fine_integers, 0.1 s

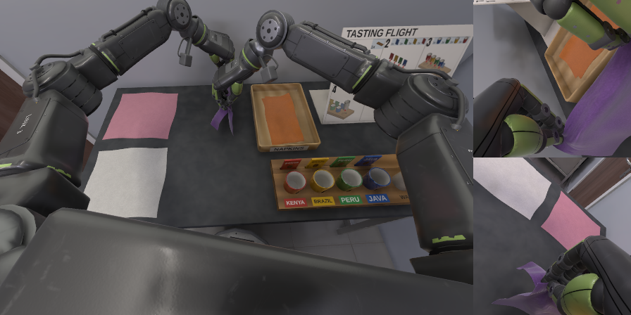R 485 106 149, 4 0 -100, -19 98 0, 0, tips 14 55 118, 21 58 126, 3 57 125, -13 53 122, -28 54 109. L 650 159 149, 37 8 -92, -22 98 0, 0, tips 14 -44 125, 24 -50 125, 4 -50 127, -13 -47 121, -28 -49 109. Base. Head 10 60. Camera 90 13 538, 49 9 -87, 17 -98 0
48457,10559,14893,-2895,30895,10,0,1366,5530,11825,2117,5844,12583,277,5736,12470,-1273,5275,12215,-2780,5449,10922,65025,15906,14939,-3053,27339,551,0,1378,-4367,12526,2418,-4952,12548,406,-5029,12670,-1266,-4696,12137,-2805,-4911,10875,0,0,0,1744,10476

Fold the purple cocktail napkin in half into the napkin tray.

48219,9043,14897,-3022,31011,-19,0,2014,7518,10538,1977,3576,11562,448,4816,12030,-1268,5235,12201,-2767,5492,10923,64677,14195,14931,-3006,27100,664,55,1682,-6677,11623,1997,-3715,12037,449,-4310,12323,-1265,-4692,12139,-2790,-4984,10873,5,-7,2,1728,10473
